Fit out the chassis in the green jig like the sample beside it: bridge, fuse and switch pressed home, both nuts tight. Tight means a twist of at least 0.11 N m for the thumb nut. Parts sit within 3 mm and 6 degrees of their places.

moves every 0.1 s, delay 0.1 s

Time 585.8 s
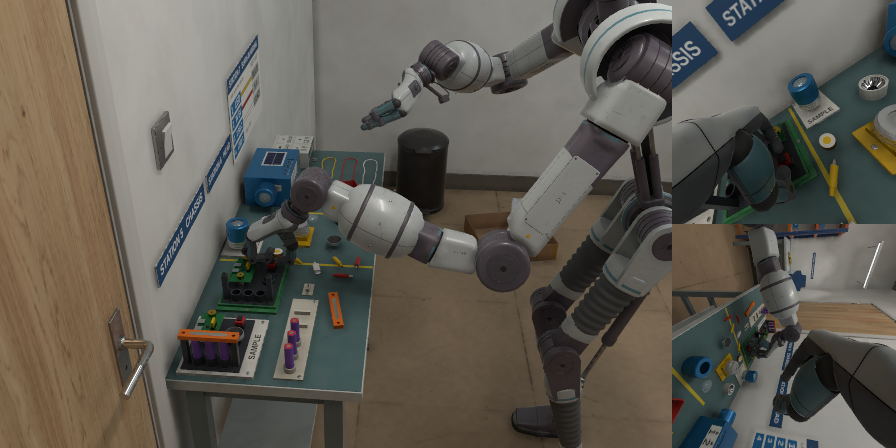C532 R521685675416554502491490401012t521535653i523581654m509554592e632691785 L461745599504600499600496492013t524464633i526417636m508446593e590720569

L499493501500501502500
L500491500500501503500i500501499m500500499
L501492500500501503500i500502499
hold
L500499500
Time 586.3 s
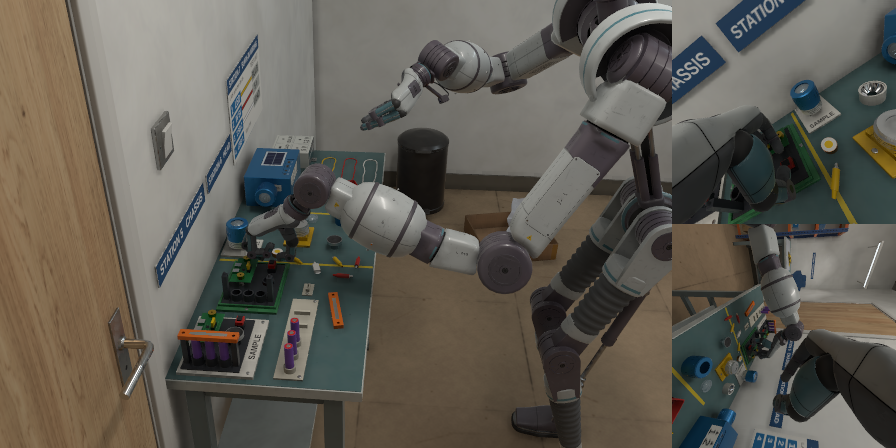C532 R521685675416554502491490401012t521535653i523581654m509554592e632691785 L461742600500600499600500491013t524464633i526418636m508445593e591720569

hold
Lt500498500i500504500
Lt500496500i501505500
Li501505500
Li501506500
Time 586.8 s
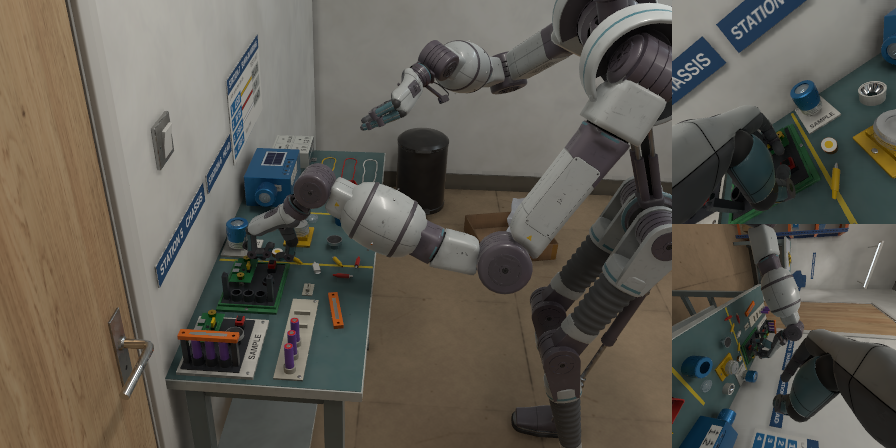C532 R521685675416554502491490401012t521535653i523581654m509554592e632691785 L461742600500600499600500491008t524462633i526422636m508445593e591721568

Lt500498500i500505500
Lt500498500i500505500
Lt500497500
Lt500496500
Lt500496500
